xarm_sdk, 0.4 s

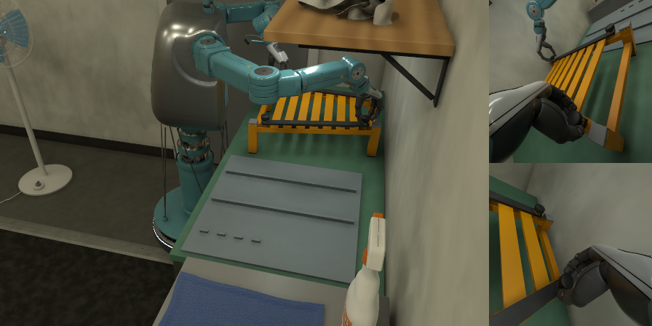R 604 -398 153, -1 -1 -100, 94 33 -1, 31, tips 14 23 124, 24 69 125, 6 69 125. L 363 -39 153, 0 0 -100, -60 80 0, 31, tips 15 -23 124, 24 -70 126, 6 -70 125. Base. Camera 70 -1638 852, 8 82 -57, 99 -10 -1
right.set_servo_cartesian([604.4, -397.9, 152.8, -179.6, 0.2, 109.3])
right.set_gripper_position(273)
right.move_thumb(14.0, 23.5, 123.8)
right.move_index(24.4, 69.2, 125.3)
right.move_middle(6.0, 69.3, 125.1)
left.set_servo_cartesian([362.6, -38.8, 153.1, -179.9, -0.2, -142.8])
left.set_gripper_position(278)
left.move_thumb(15.5, -23.5, 123.9)
left.move_index(23.8, -69.8, 125.6)
left.move_middle(6.5, -69.9, 125.4)
base.move(0.0, 0.0, 0.0)

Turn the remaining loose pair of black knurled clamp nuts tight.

right.set_servo_cartesian([604.8, -398.2, 153.1, -180.1, 0.3, 141.3])
right.set_gripper_position(182)
right.move_thumb(15.2, 28.4, 124.1)
right.move_index(23.6, 66.3, 125.4)
right.move_middle(6.0, 65.6, 125.2)
left.set_servo_cartesian([362.5, -39.0, 153.4, -180.1, -0.1, -110.5])
left.set_gripper_position(87)
left.move_thumb(15.5, -27.9, 124.1)
left.move_index(23.8, -61.6, 125.6)
left.move_middle(6.5, -64.9, 125.4)
base.move(0.0, -0.1, 0.0)
